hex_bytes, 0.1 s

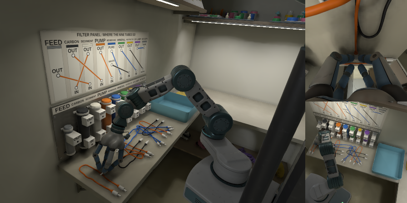R -159 583 596, -25 89 -38, 25 -31 -92, 22, tips 0 -21 157, 21 0 158, 0 21 158, -21 0 158. Base. Camera 1472, 3 40 92, 100 -8 0

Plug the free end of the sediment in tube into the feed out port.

8187E583B800800800DBF800800800800800800800800800800800800800800800
